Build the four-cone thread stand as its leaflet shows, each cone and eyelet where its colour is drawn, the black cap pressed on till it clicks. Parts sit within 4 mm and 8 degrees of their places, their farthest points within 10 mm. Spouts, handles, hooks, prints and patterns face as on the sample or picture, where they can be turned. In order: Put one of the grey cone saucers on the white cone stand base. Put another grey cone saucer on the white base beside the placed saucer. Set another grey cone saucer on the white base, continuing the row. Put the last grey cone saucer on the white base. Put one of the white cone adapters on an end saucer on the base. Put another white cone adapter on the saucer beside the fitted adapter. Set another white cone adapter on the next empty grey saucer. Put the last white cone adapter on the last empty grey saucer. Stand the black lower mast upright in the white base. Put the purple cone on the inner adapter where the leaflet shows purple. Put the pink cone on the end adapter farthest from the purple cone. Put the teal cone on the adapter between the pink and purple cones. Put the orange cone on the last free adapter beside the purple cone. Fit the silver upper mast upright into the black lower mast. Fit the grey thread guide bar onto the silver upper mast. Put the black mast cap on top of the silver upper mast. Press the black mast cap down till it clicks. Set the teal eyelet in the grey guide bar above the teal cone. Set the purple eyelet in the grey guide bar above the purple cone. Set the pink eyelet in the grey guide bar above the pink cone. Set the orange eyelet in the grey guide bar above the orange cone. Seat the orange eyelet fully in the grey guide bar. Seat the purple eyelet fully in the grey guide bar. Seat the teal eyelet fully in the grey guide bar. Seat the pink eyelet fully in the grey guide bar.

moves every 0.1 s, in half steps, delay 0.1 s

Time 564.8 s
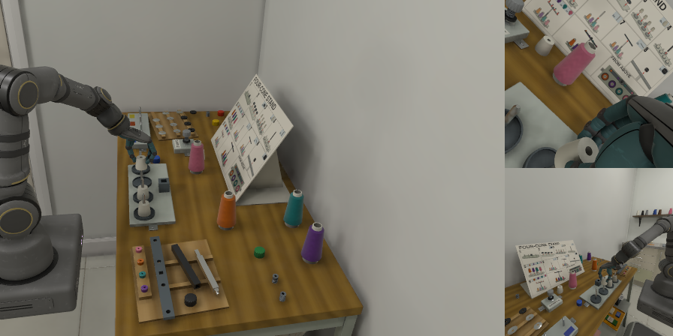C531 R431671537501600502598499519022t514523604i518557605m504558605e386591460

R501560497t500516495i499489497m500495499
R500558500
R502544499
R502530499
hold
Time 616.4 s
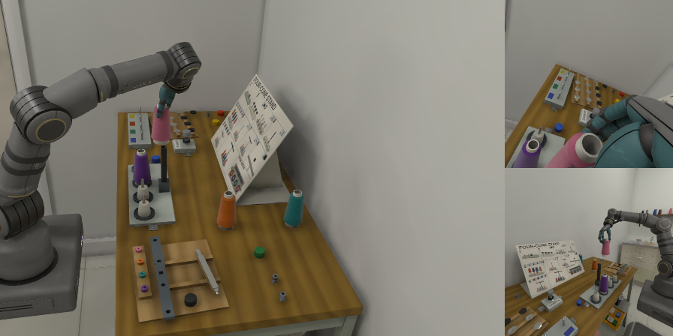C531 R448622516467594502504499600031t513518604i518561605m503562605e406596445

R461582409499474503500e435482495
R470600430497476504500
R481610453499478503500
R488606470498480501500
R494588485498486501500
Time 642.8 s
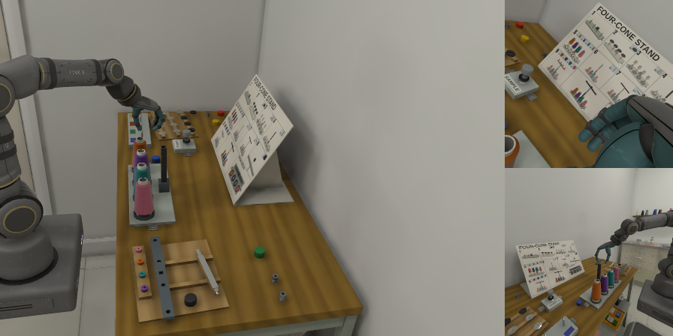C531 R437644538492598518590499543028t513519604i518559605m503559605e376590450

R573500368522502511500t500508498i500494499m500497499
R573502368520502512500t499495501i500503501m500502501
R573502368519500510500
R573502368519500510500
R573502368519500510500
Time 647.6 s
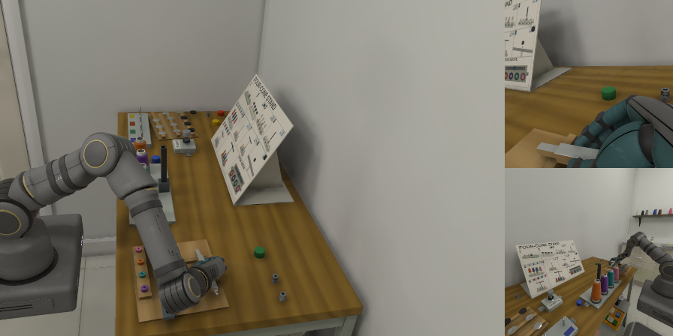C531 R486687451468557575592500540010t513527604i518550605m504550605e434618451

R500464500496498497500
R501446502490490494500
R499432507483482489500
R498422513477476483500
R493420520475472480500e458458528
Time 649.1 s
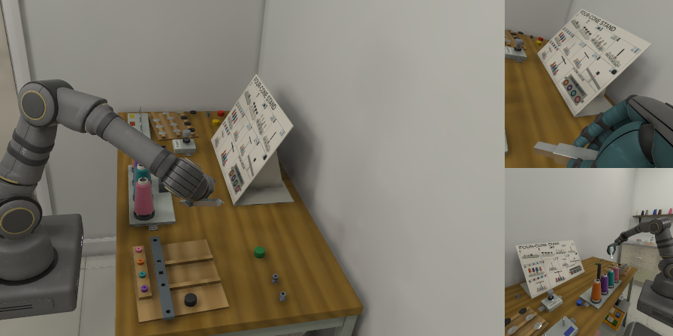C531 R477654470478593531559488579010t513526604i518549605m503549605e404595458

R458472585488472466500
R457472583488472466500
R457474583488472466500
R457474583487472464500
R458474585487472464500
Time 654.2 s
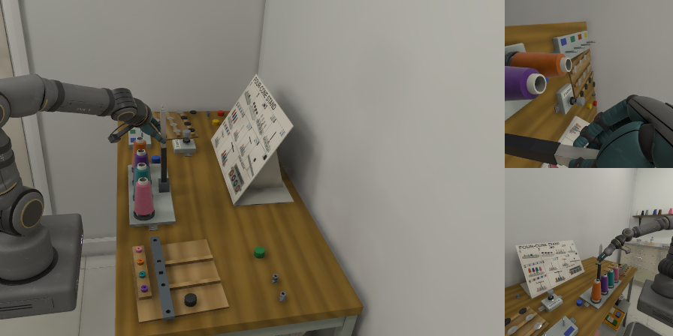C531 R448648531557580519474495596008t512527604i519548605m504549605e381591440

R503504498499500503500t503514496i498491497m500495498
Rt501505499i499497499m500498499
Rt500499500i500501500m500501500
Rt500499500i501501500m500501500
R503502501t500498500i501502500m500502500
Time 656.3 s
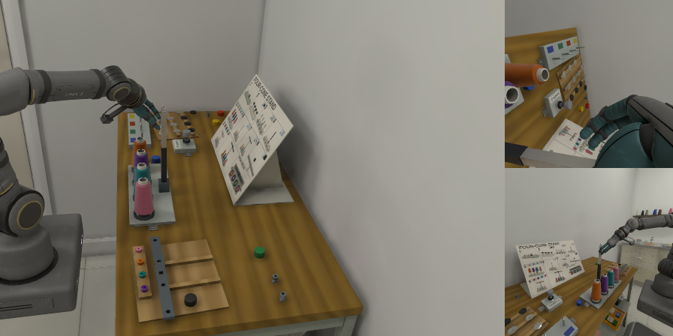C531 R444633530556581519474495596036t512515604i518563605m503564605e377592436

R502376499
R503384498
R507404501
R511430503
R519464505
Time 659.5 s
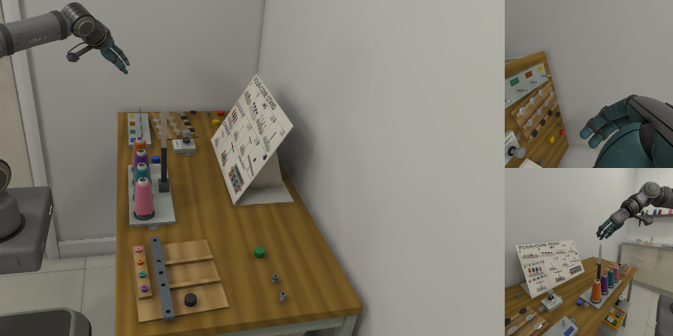C531 R416610560556581519475495597036t512515604i518563605m503564605e347590472

R522524449504516507500
R532534425504524511500
R539546405505530513500
R543552392506534515500
R546554385506538515500
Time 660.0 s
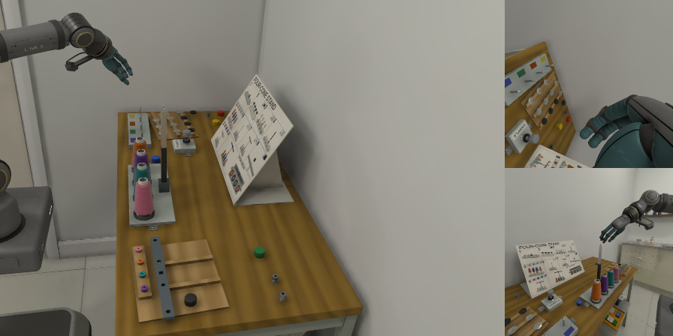C531 R421615550554583514487492599036t512515604i518563605m503564605e344591467

R549556382507538517500
R549556382505540518500
R547556382505538518500
R547556382505538518500
R547556382507538517500
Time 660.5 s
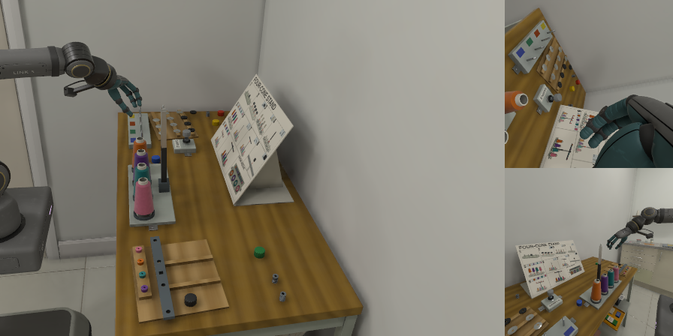C531 R430627525546589505515487598036t512515604i518563605m503564605e338594461

R550556383507538517500
R549558382504538516500
R550558383504538516500
R547558382505540518500
R547556382507540517500
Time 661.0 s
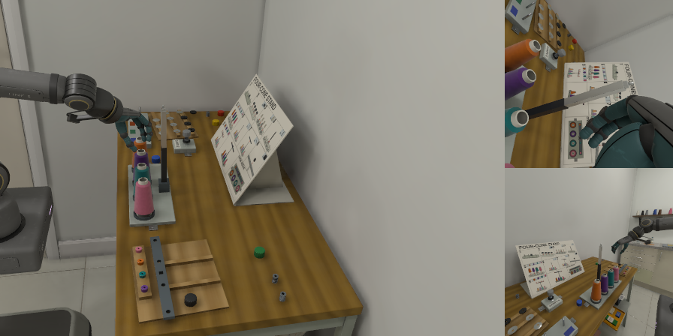C531 R439639500536593498542486590036t512515604i518563605m503564605e338594461

R549556382507540517500
R549556382504538516500
R549558382505538518500
R547560382505538518500
R549556382504538516500
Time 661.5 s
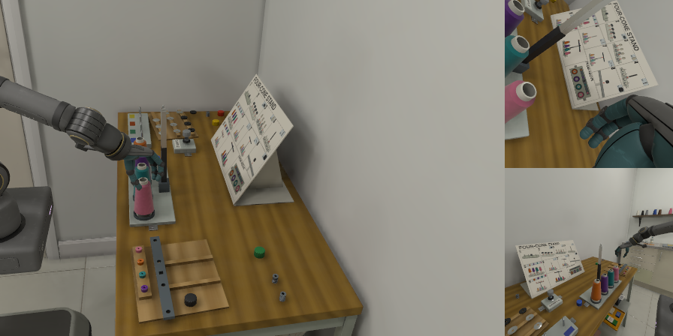C531 R448651476522597495567489573036t512515604i518563605m503564605e347591468

R551554382503538514500
R551554382505538513500
R549566386508540514500
R542574394509540516500
R536582412508538514500
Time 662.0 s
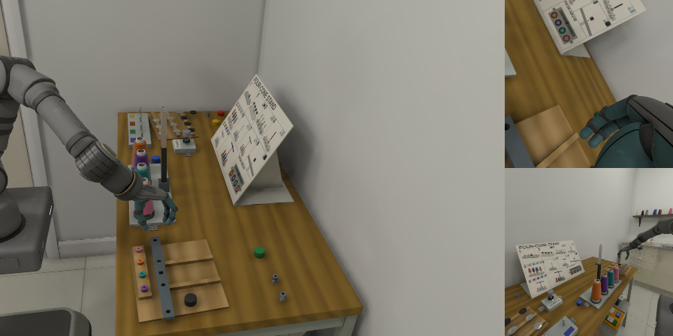C531 R458663451509599495585495552037t512515604i518563605m503564605e376597487

R528582432509536511500
R519570455507528508500e554542490
R510552476505520504500
R503530494
hold
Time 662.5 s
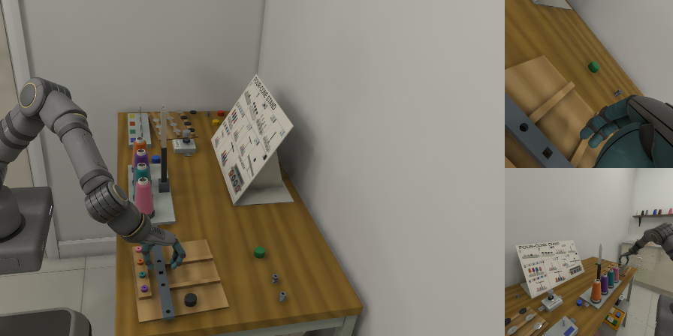C531 R463678437500600499595500531037t512515604i518563605m503564605e392607484

R500504500
hold
hold
R500508500
R500516500
R500530500
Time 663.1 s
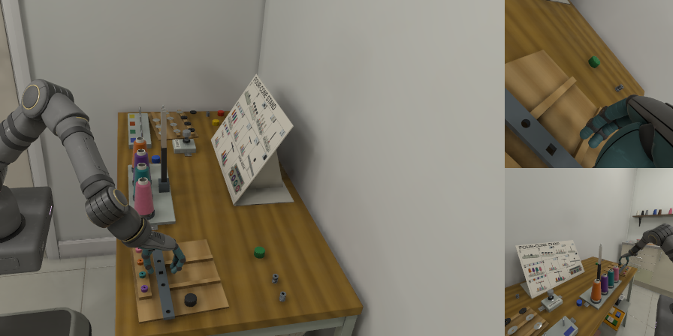C531 R463680437500600500596500529037t512515604i518563605m503564605e393607484

R500536500501502502500
R500534500
R500526500
R499514498500500500500
hold
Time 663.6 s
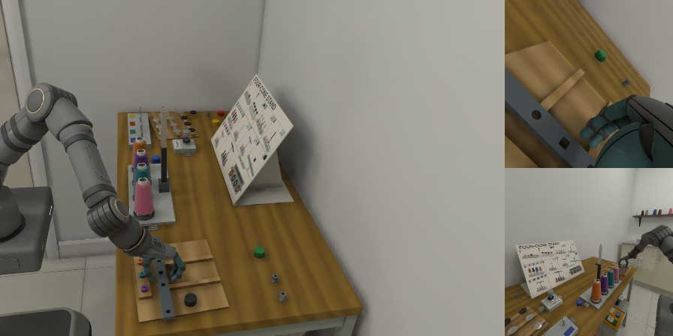C531 R463687437500600500596500528037t512515604i518563605m503564605e395609484

hold
hold
Rt500507500i500494500m500494500
Rt500512500i500489500m500488500
Rt500506499i500497499m500498499
Rt501511498i500494499m500497499
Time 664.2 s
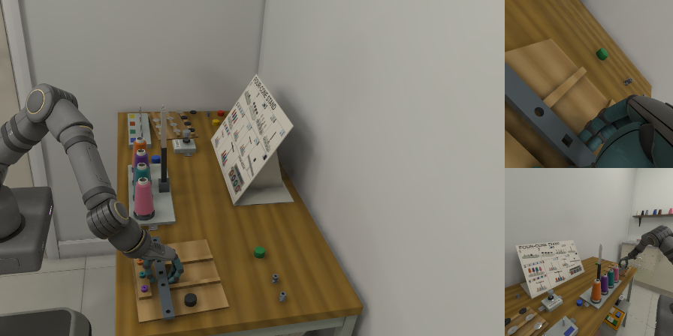C531 R463687437500600500596500528023t513522605i518557606m503557606e395609484

Rt502516495i499490497m500495498
Rt502517495i499488497
R500492500
R500480500t501515495
R502456499
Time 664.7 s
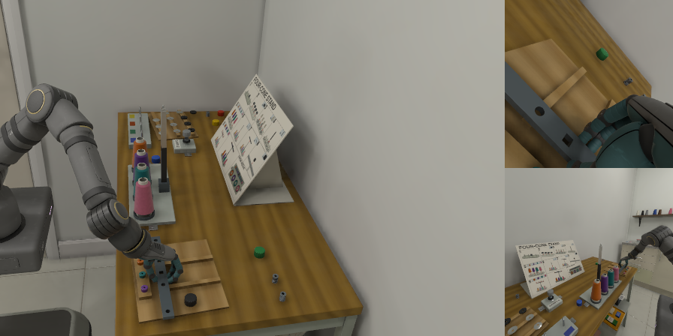C531 R463687437500600500596500528019t513525604i517556605m503556605e395609484

R502426499
R502396499e471474509
R500374500e466472510
R500362500500502500500e467474507
R500358500e470476500
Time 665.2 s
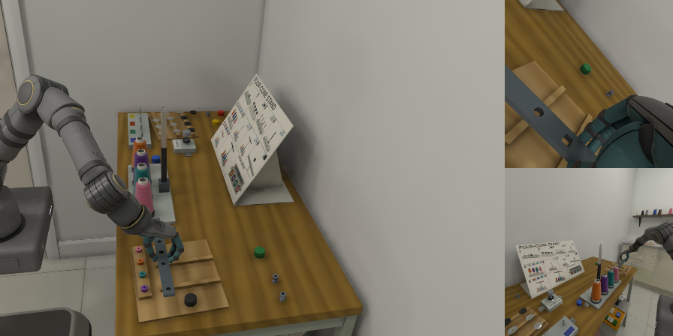C531 R463669437500600500596500528018t513525604i517556605m503556605e390605485

R500358500e475482496
R500360500e483486489
R500360504500502500500e486490487
R498362513e490492485
R496368530e487490493
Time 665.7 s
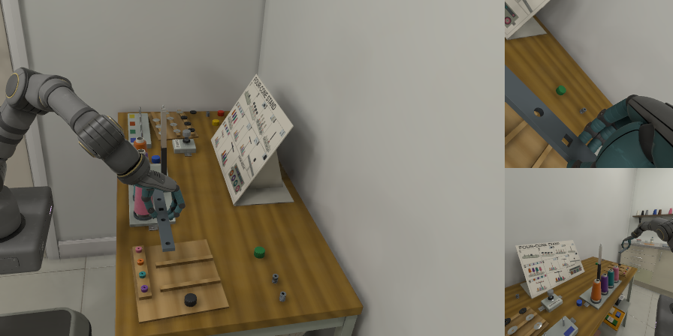C531 R463639437500600500596500527018t513525604i517556605m503556605e385601484

R492378552502502499500e479488503
R489398579e466482521
R487422604
R483448622500502500500
R482472632
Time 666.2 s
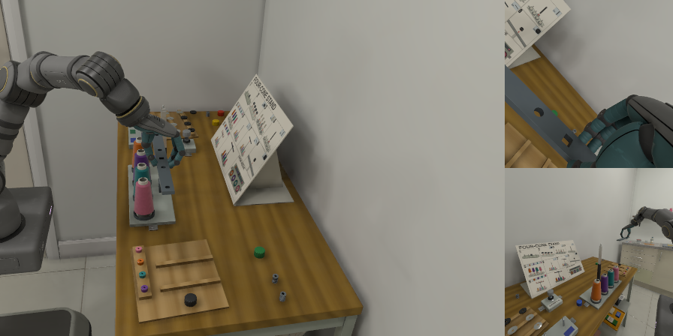C531 R461617452500600500597500526018t513525604i517556605m503556605e380598486

R480488637e423478552
R479496640e432488554
R480498641e442498560
R480500641500500500500e451508564
R480500641t500514496e457514567
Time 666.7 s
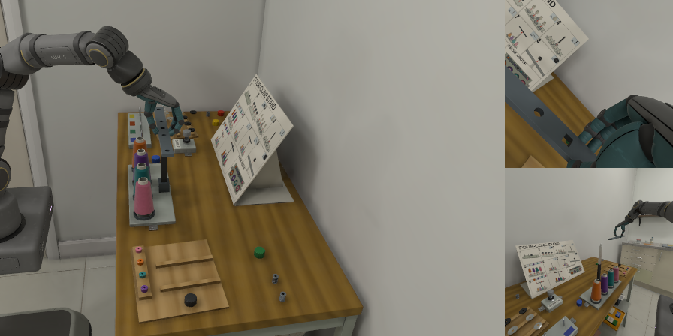C531 R457615480500600500597500525018t513525604i517556605m503556605e365594497

R480498641
R480498641
R479498640501502502500
R480504632
R483510622
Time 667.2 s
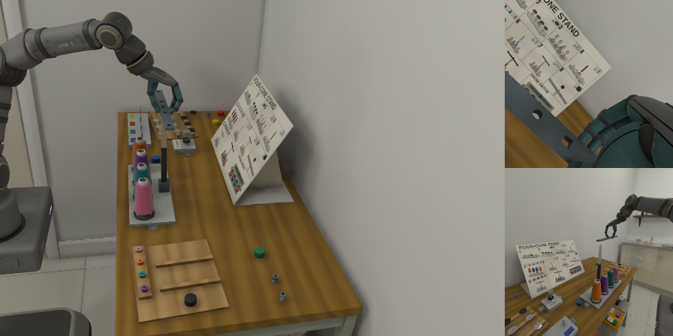C531 R453615509500600500597500524019t512525604i517555605m503556605e357598510

R487516596
R492522564502500499500
R496520534e489514522
hold
hold
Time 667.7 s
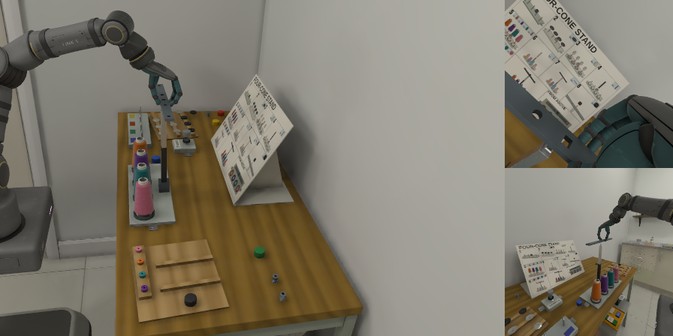C531 R450618526500600500597500523019t512525604i517555605m503556605e354602517

hold
R501500497
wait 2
R499502498504500503500
R500504500507500505500
R500510500
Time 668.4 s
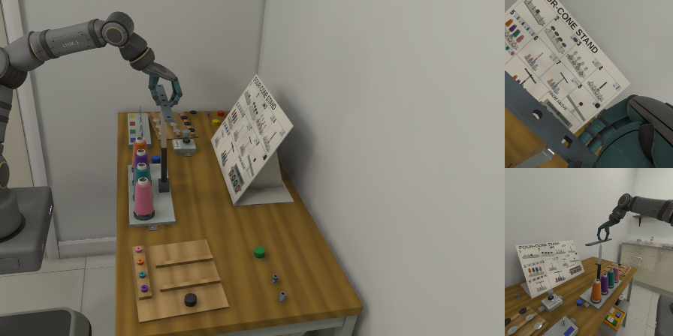C531 R450619526500600500597500523019t512525604i517555605m503556605e353603518

R502514499
R501516497
R501514497
R501512497
R502508499
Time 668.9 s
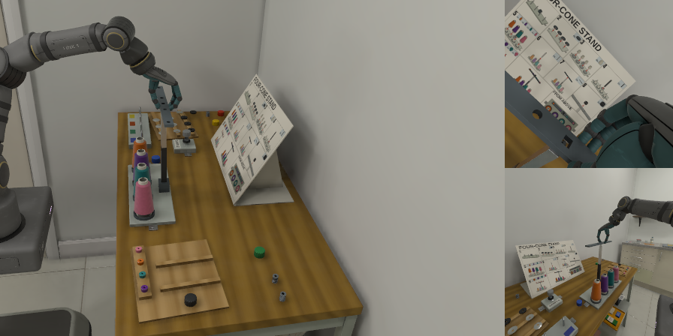C531 R450621527498600503597501523019t512525604i517555605m503556605e353602518

R500510500
R500510500t502515495i500490497m500495498
R501510497
R501508497
hold
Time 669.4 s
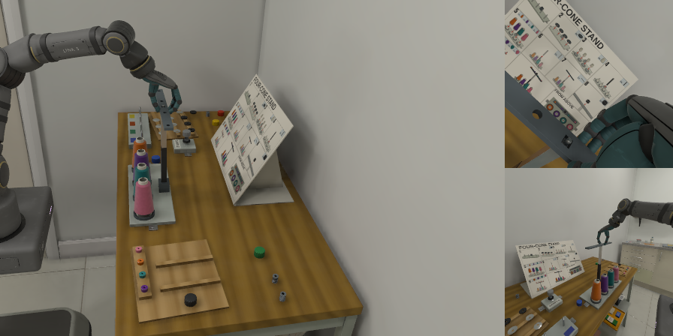C531 R450624527498600503597501523019t512525604i518555605m503556605e352603518

hold
hold
R502500499t501511497i500493498m501496499
Rt500504499i500497499m500499499
Rt500499500i500501500m500501500
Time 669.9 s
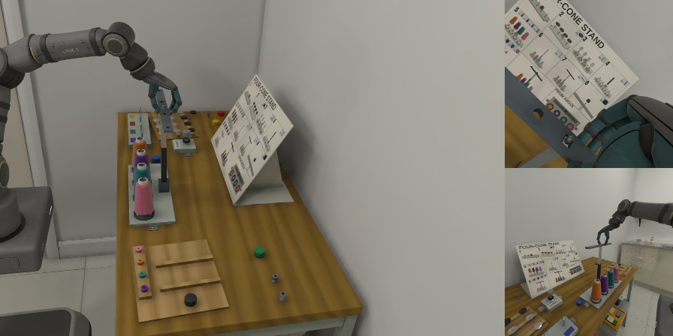C531 R450624527498600503597501523019t512525604i518555605m503556605e352603518

Rt500499500i500501500
Rt500498500i500502500m500502500
Rt500498500i500503500m500503500
Rt500496500i500504500m500504500
Ri500503500
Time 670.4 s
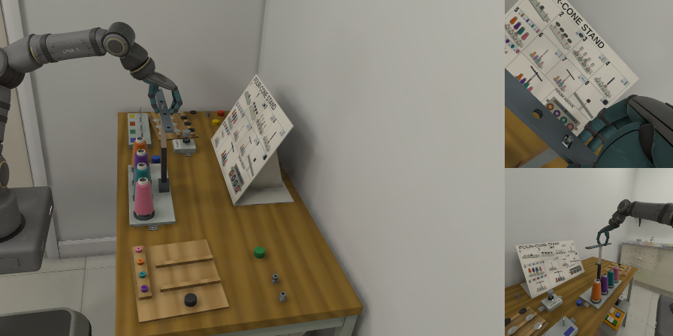C531 R450624527498600503597501523024t512522604i518558605m503559605e352603518

Rt501496500
Ri500501500
R501498497
R501486497
R503474496t500496500i500503500m500503500
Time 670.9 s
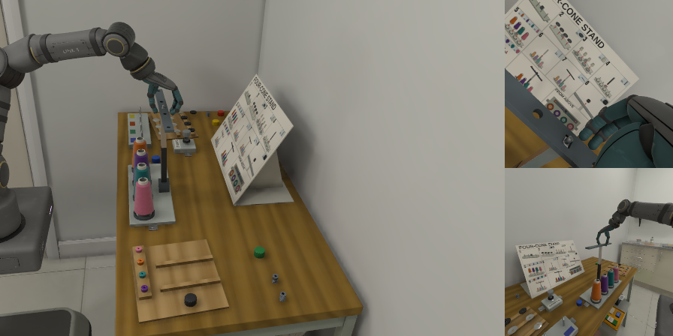C531 R450624527498600503597501523031t512518604i518561605m503562605e352603518

R505462488t500495500i500504500m500504500
R509460475
R518466442
R528476411
R535490382
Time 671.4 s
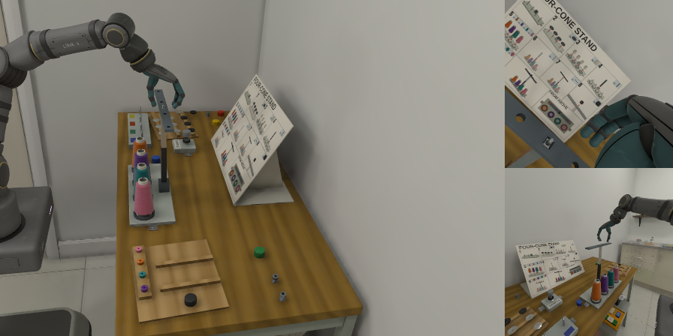C531 R451618523498600503597501523040t512513604i518565605m503565605e355601515

R539500369e542482452
R541510363e545484450
R541518360500498500500e549488448
R541526363e551490444
R539536364500496500500e555498447
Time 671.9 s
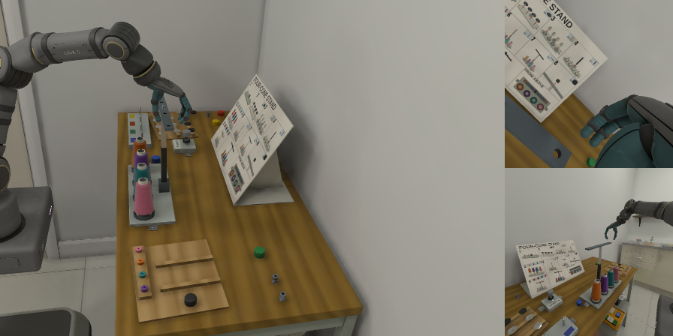C531 R459618497498600504597501524040t512513604i518565605m503566605e364597505

R539546369499494498500e558506452
R538556371499494498500e564512455
R537566377499492498500e568520458
R536574379499492498500
R534584385497490499500
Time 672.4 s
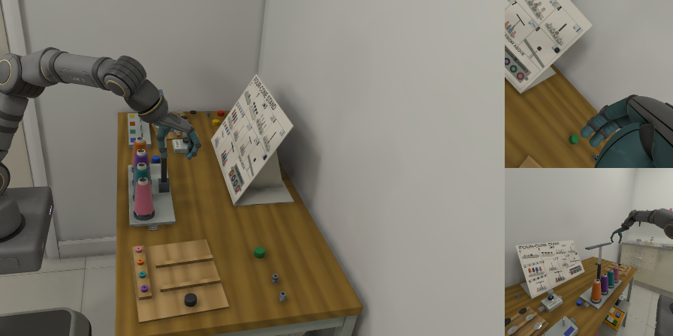C531 R466628470498600503596501528040t512513604i518565605m503566605e376598495

R532590389497490499500
R530596394497488499500
R528600398499488498500
R528602402499488498500
R527602405499488498500e562562438
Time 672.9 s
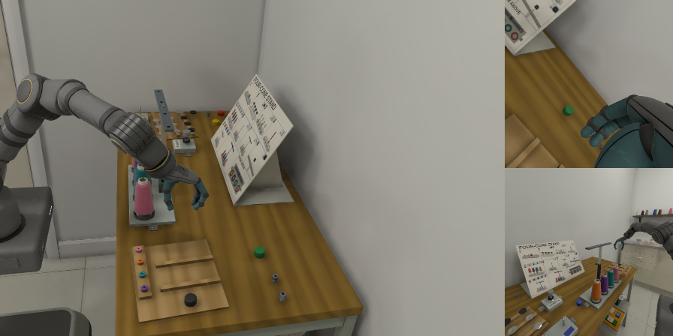C531 R473647447498600502593501536040t512513604i518565605m503566605e391606484

R526604410497488499500
R523606418497488499500
R519608435498488497500
R513604449498490497500
R508584468499492498500
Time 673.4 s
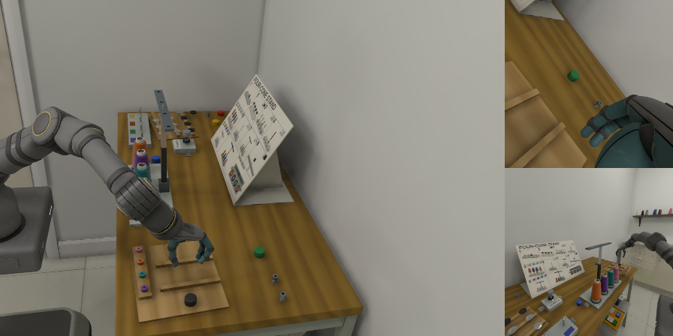C531 R478668429499600501590501544040t512513604i518565605m503566605e402619470

R504560482
R502534492
hold
hold
hold
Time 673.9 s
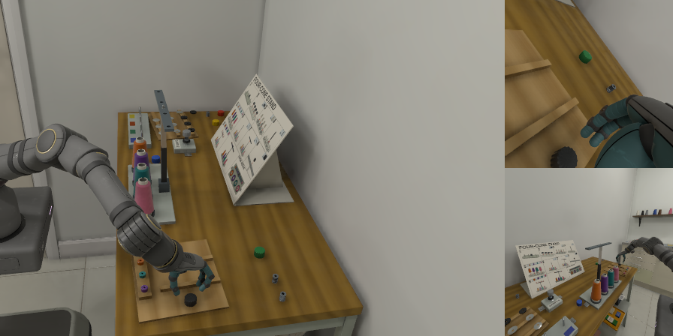C531 R479681425499600500588500547040t512513604i518565605m503566605e405625466

hold
hold
R499498503
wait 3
R503506501499498498500
R504516500
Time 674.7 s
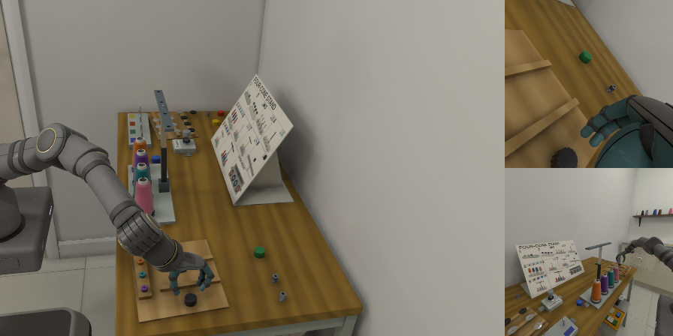C531 R479681425499600500588500547040t512513604i518565605m503566605e405625466

R504530500
R504536500
R503534501
R502526499e508514502
R500516500
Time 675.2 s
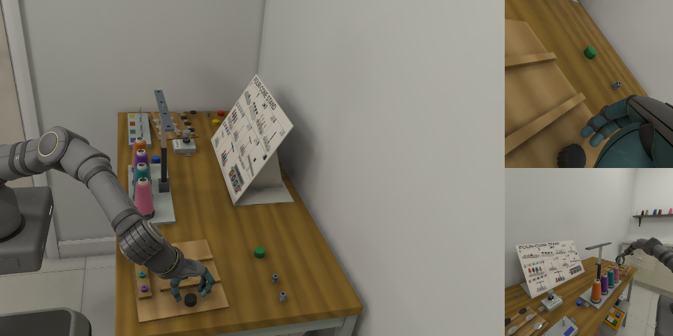C531 R480686425500600500588500548040t512513604i518565605m503566605e406627466

R500506500
hold
hold
Rt500503500i500498500m501498500
Rt500509500i500492500m501492500
Rt500504500i500496500m500496500
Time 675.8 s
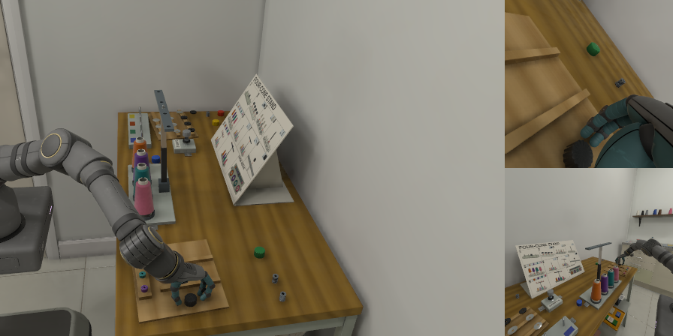C531 R480688425500600500588500548038t512514604i518564605m503565605e407628466

Rt500505500i500497500m500499500
Rt500500501i500499500m500499500
Rt500503500i500496500m500495500
Rt500504500m500495500
Rt500505500i500496500m500495500
Rt500503500i500499500m500501500
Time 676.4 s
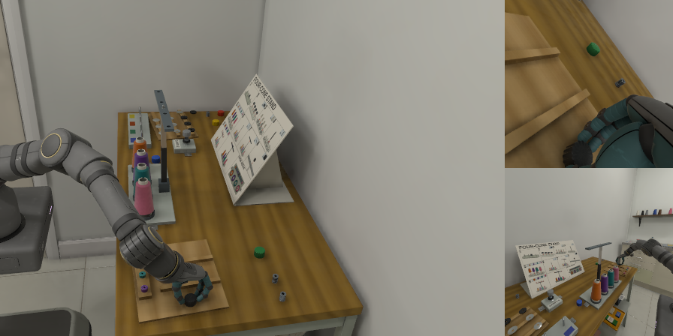C531 R480688425500600500588500548024t513521604i518557605m504557605e407628466

Rt501507498i499496499m500499499
Rt501511497i499494498m500498499
Rt501511497i499493498m500497499
R500498500t500507499i500494499
R500486500
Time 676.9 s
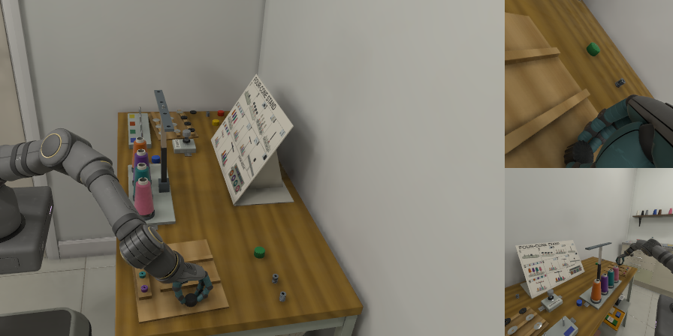C531 R480688425500600500588500548021t513523604i517557605m503557605e407628466

R501468502
R498436505
R494406515
R490384531500502500500
R486374549e470442542
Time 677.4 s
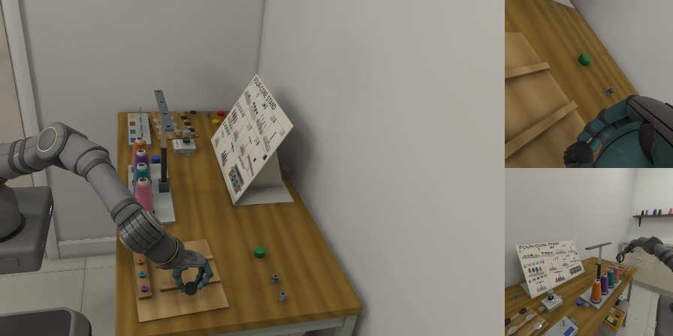C531 R480678426500600500588500548022t512522605i518556605m503557605e405625467

R480376566e464438554
R476380580500502500500t501509498e458438560
R472386589t501510497i500494498e450436562
R470392594t502511497i500493498m500497499
R469396597501502502500m500496499
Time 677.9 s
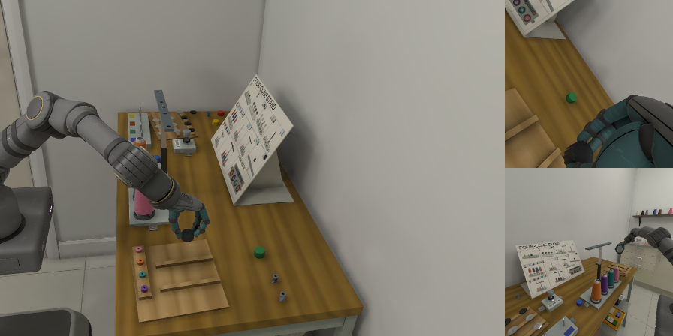C531 R475652441501600499588500547021t512523604i518556605m503557605e397612478

R470398599
R469402602501502502500t501511497
R468406607500502500500e433462544
R465414611e431466541
R464420616e429470537
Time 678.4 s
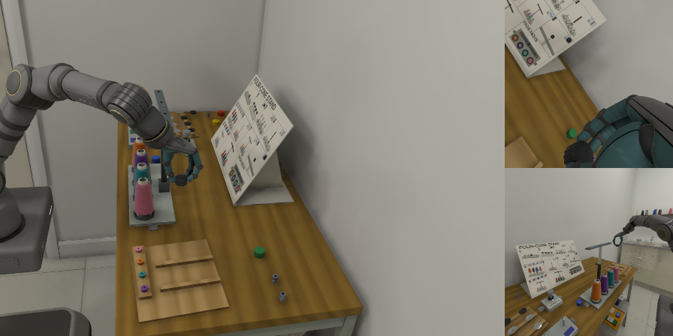C531 R469632462500600499589500545021t513523604i518556605m503557605e384601488

R464428621e428472531
R462438626e430476527
R460448630501502502500e431480524
R459458632e436486524
R458468635e440492529
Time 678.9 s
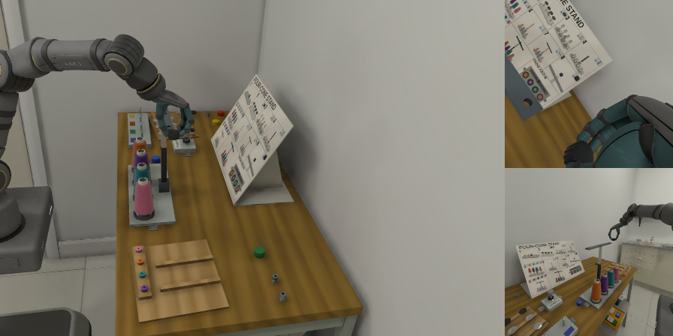C531 R461618488500600499590500544021t513523604i518556605m503557605e369595495

R459476640e447500536
R459486640e451506543
R459494640e456512549
R460502630
R466510615
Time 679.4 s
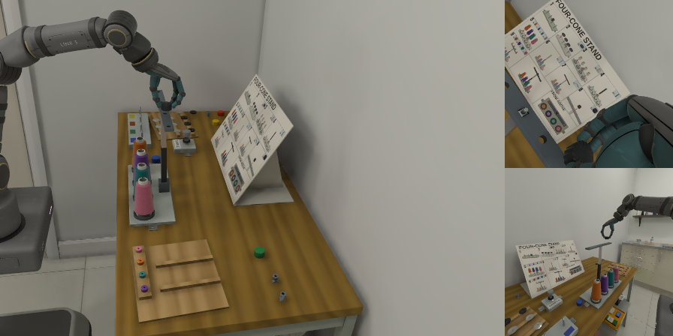C531 R452614517500600499590500544021t513523604i518556605m503557605e358595503

R475520583502500499500
R485524552t501509497m500497499
R492520523t501508498i499494498
Rt501507499i499495499m500498500
hold
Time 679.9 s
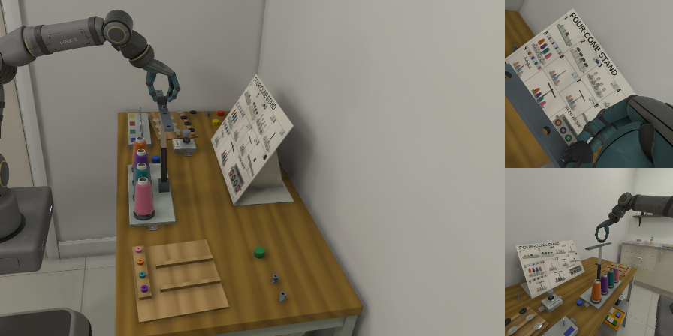C531 R448618531500600500590500544021t513523604i518556605m503556605e352597509

Rt501508498
hold
hold
hold
hold
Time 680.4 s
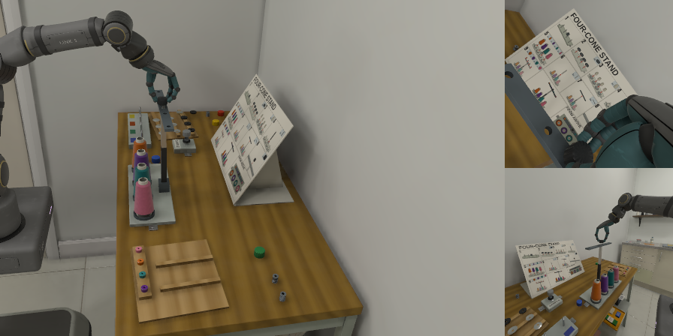C531 R448618531500600500590500544021t513523604i518556605m503557605e352597509

R503500498
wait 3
R501500497
hold
hold
R503500498501500502500
R504502500504500503500
R504506500
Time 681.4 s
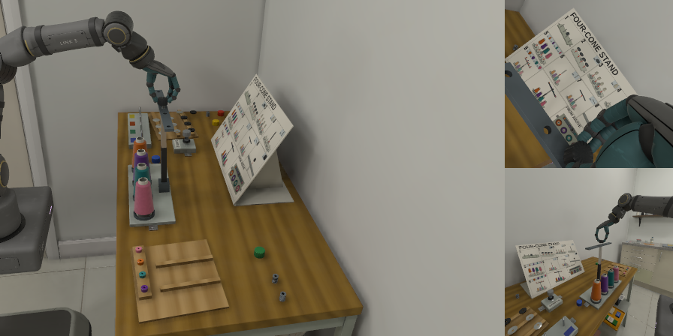C531 R448618531500600500590500544021t513523604i518556605m503557605e352597509

R503508498
R501508497
R501508497
R501508497t500507499m500497499
R502508499
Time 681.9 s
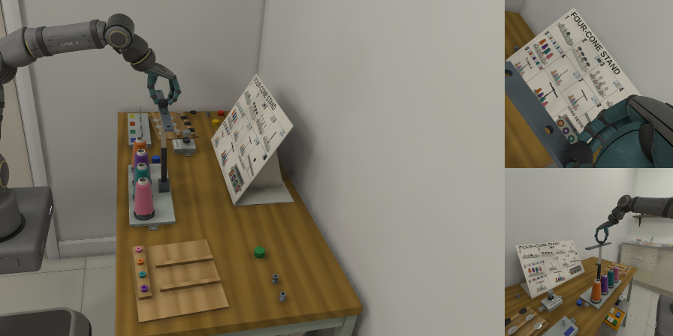C531 R448620531499600501590500544021t513523604i518556605m503557605e352597509

hold
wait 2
Rt500504499i500497499m500499499
Rt501500500i500501500m500500501
Rt500499500m500501500
Rt500498500i500502500m500502500
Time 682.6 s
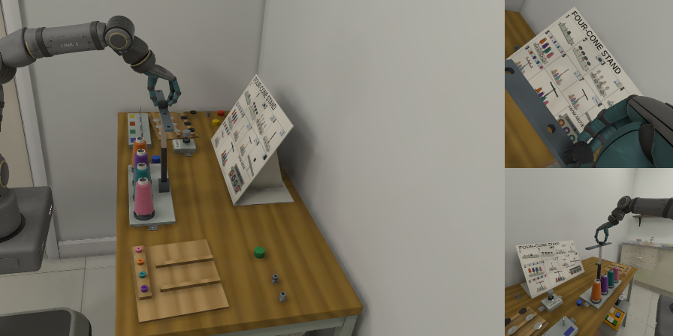C531 R448621531499600501590500544023t512521605i518557605m503557605e352597509

Rt500498500i500502500m500503500
Rt500497500i500503500m500503500
Rt500492500i500508500m500508500
Ri500508500
hold
